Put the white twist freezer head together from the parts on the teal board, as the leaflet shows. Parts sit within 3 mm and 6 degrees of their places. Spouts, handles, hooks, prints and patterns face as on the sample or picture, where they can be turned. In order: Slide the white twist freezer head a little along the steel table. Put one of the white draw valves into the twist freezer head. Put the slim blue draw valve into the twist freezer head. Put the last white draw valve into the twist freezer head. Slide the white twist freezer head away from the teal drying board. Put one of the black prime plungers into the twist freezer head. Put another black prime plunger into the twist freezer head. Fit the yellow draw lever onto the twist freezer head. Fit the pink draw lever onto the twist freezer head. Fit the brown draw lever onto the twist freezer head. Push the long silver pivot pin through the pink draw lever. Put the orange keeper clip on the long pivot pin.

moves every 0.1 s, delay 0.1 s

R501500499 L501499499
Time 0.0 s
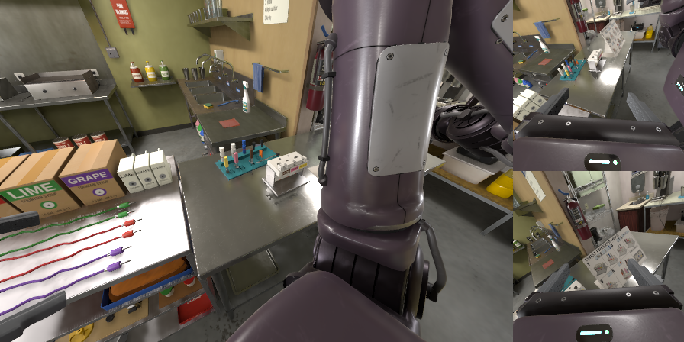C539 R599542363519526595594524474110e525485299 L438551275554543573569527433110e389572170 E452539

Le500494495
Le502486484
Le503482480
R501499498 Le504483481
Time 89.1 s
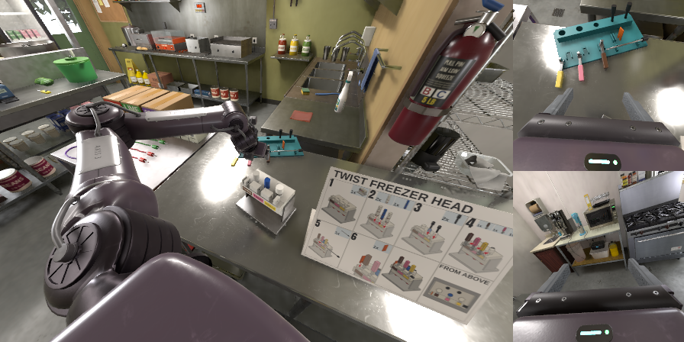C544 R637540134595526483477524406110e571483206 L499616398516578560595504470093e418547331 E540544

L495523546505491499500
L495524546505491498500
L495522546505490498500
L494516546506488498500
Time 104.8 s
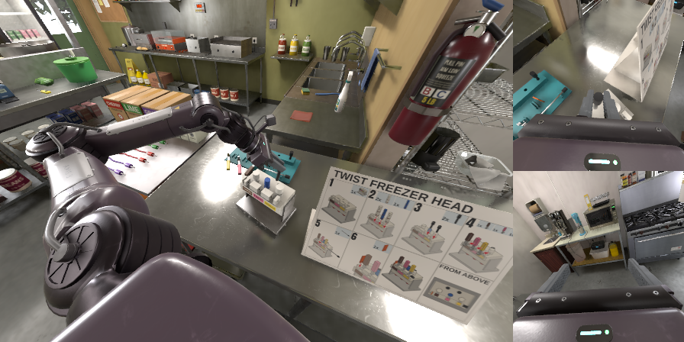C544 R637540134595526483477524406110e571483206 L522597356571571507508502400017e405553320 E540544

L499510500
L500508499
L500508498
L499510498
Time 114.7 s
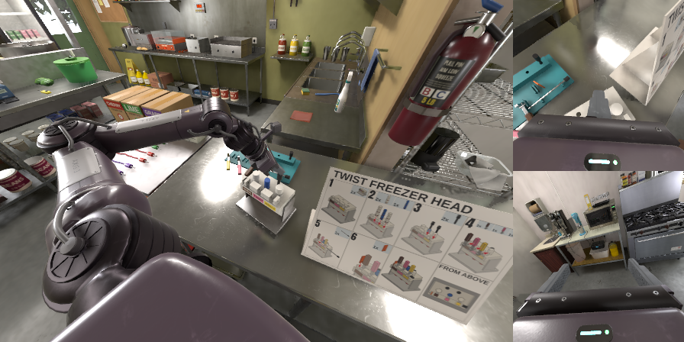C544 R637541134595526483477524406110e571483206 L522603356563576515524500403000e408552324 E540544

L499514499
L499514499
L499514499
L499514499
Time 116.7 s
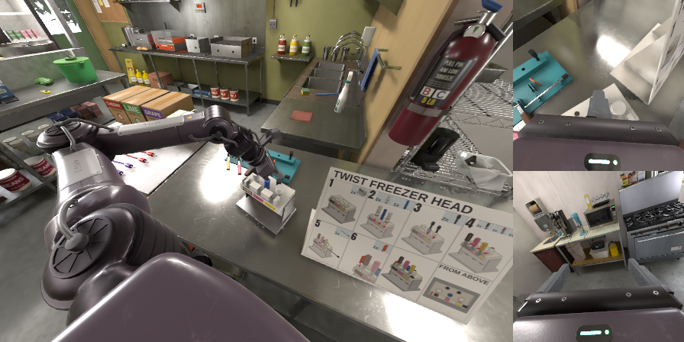C544 R637540134595526483477524406110e571483206 L522607356562577515524500403000e408552324 E540544

hold
hold
L496493498500500500537
L493488498
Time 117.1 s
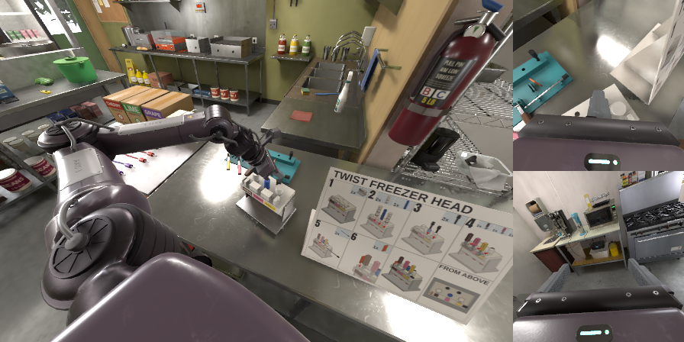C544 R637540134595526483477524406110e571483206 L522607356562577515524499403000e407552323 E540544

L495489506501497499500
L500494516502493499500
L507500527502489498500
L512507534502486498500
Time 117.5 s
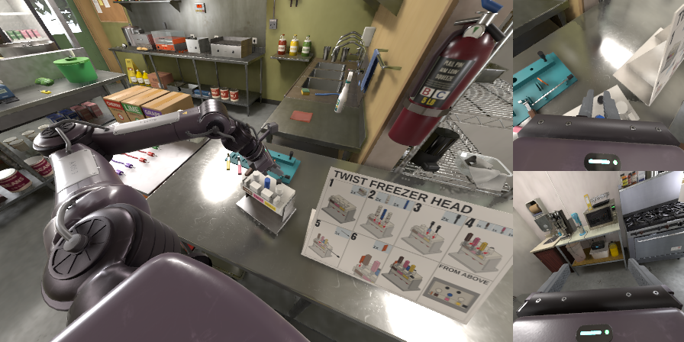C544 R637540134595526483477524406110e571483206 L521603360562576519529501404025e407552323 E540544

L515510540503484498500
L515510542503482497500e523494518
Re500501501 L515510543503482497500e526494518
L515510543504482497500e529496519
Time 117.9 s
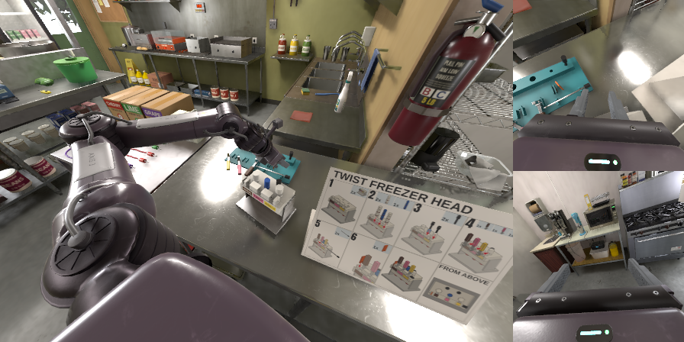C544 R637541134595526483477524406110e571483205 L527608376558573536551502414037e415551329 E540544

L515510543504482497500e532498519
L514510543504482497500
L514510543503482497500
L514511542503482497500
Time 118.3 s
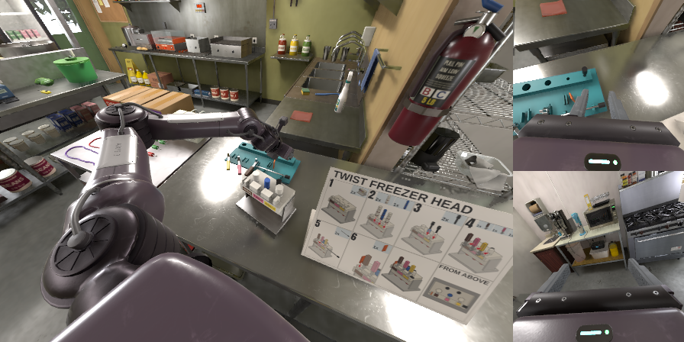C544 R637540134595526483477524406110e571483206 L534612396549569554572503430037e428549337 E540544

L513513538503484498500
L511515532503487498500
L508518523502492499500
L504520514501496500500
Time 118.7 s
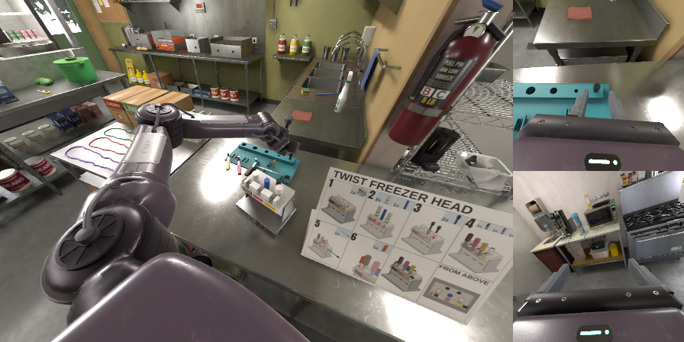C544 R637541134595526483477524406110e570483205 L540619414536565567587503450037e446553343 E540544

L502516508
L501511504501499499500
hold
L500501499
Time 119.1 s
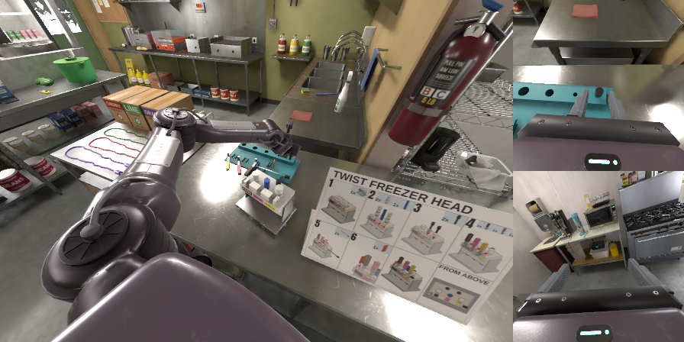C544 R637541134595526483477524406110e571483205 L541626418535564568588503453037e449555343 E540544

hold
hold
L501503503501500501495
L503508506502500501500
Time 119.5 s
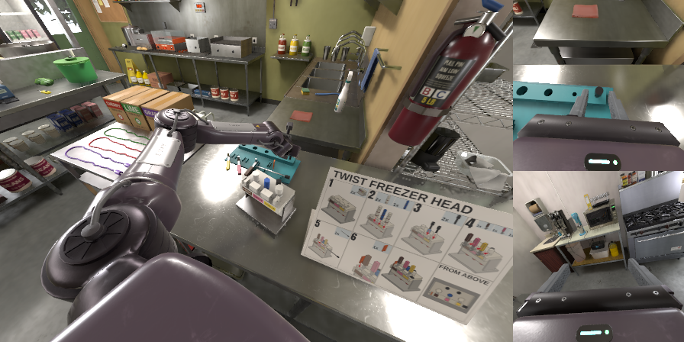C544 R637541134595526483477524406110e571483205 L542626418535564569588503453037e450555344 E540544

L506512509503500500500
L507513510504500500500e518505501
L505511508
L503507505502500500500
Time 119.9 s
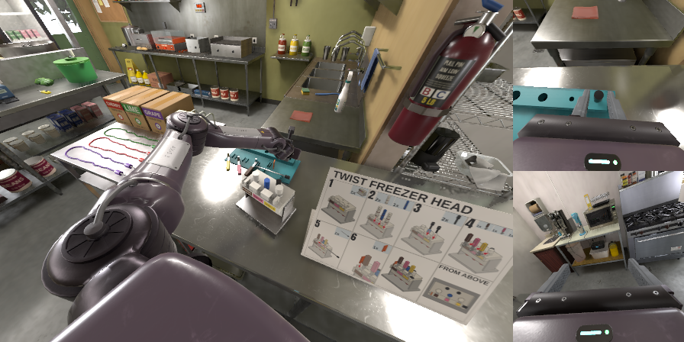C544 R637541134595526483477524406110e571483205 L544632422534561572588506453032e455558344 E540544

L501503502502500500500
hold
hold
hold
L499499499500500500468
